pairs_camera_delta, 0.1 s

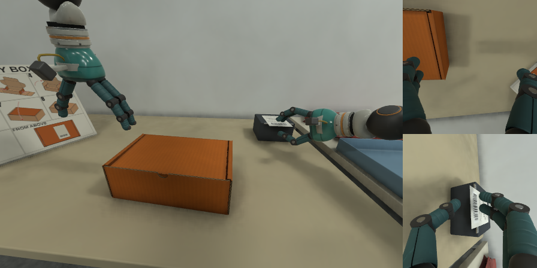R 269 -25 535, -54 -1 84, 4 -100 2, 30, tips 0 -24 146, 12 23 147, -12 23 147. L -244 -35 373, -6 85 52, -98 -15 13, 126, tips 0 85 139, 12 -84 141, -12 -84 140. Base. Head 0 24. Camera 273, 0 -91 -41

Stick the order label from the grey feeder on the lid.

R: position x=+1 y=-2 z=+12 rotation rx=+0.0 ry=+0.2 rz=+0.0 grip=-1 thumb thumb_x=+0 thumb_y=+0 thumb_z=+0 index index_x=+0 index_y=+0 index_z=+0 middle middle_x=+0 middle_y=+0 middle_z=+0 | L: position x=+0 y=+0 z=+0 thumb thumb_x=+0 thumb_y=-1 thumb_z=+1 index index_x=+0 index_y=+0 index_z=+0 middle middle_x=+0 middle_y=+1 middle_z=+0 | base forward=+0 left=+0 turn_left=+0.0 | head pan=+0.0 tilt=+0.1
